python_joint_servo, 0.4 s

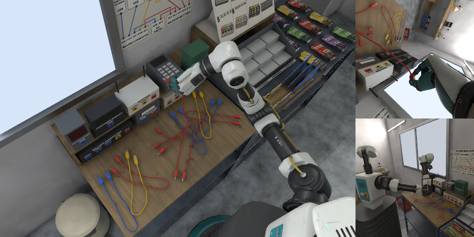R joints 53 54 113 78 -95 -81, 531 -379 1236, 83 -22 -51, 8 95 -29, 1, tips 16 35 124, 16 58 126, 6 45 63, -10 43 56, -22 42 51. Torso joints 332. Base. Camera 346 167 1967, 13 -49 -86, -94 -34 5
arm.servo_j([0.922, 0.938, 1.974, 1.358, -1.655, -1.408])
arm.gripper.move(0.001)
arm.move_thumb(0.016, 0.035, 0.124)
arm.move_index(0.016, 0.058, 0.126)
arm.move_middle(0.006, 0.045, 0.063)
arm.move_ring(-0.010, 0.043, 0.056)
arm.move_little(-0.022, 0.042, 0.051)
torso.move(0.332)
base.move(0.000, 0.000, 0.000)

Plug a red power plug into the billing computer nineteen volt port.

arm.servo_j([1.147, 0.917, 2.000, 1.378, -1.720, -1.365])
arm.gripper.move(0.000)
arm.move_thumb(0.017, 0.049, 0.119)
arm.move_index(0.018, 0.044, 0.121)
arm.move_ring(-0.011, 0.043, 0.055)
arm.move_little(-0.021, 0.041, 0.051)
